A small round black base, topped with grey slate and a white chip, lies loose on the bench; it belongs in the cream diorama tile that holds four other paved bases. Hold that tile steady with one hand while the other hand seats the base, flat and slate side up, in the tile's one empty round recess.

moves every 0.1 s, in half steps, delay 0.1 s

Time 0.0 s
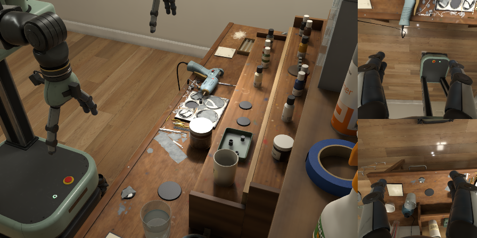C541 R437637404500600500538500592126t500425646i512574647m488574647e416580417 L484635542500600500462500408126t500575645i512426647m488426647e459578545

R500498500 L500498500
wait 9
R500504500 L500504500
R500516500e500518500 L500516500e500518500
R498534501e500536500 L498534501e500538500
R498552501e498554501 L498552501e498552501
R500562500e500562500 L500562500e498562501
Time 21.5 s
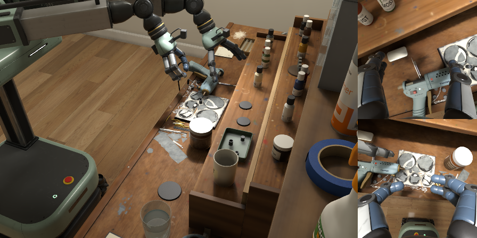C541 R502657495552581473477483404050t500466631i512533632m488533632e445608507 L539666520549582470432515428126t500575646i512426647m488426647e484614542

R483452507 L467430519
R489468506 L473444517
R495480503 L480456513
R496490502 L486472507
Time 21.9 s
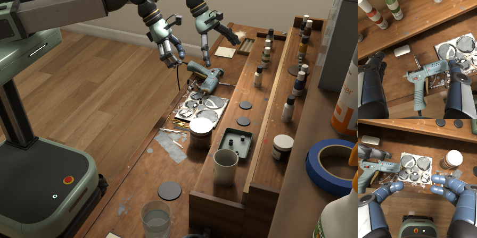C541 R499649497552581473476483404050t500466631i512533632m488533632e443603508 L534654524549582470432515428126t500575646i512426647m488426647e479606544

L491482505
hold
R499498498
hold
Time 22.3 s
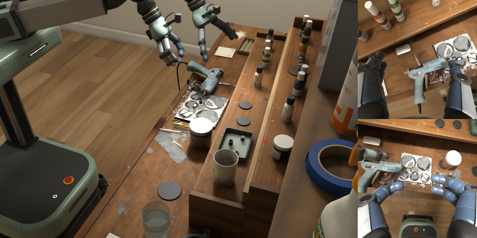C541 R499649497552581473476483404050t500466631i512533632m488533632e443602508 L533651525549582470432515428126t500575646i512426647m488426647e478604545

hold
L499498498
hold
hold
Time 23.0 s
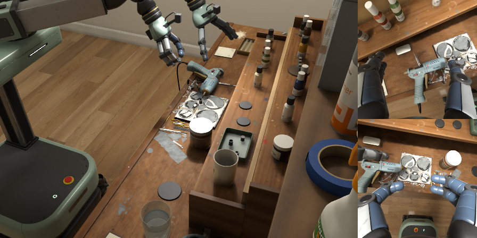C541 R499649497552581473476483404050t500466631i512533632m488533632e443602508 L533651524549582470432515429126t500575646i512426647m488426647e478604545

done
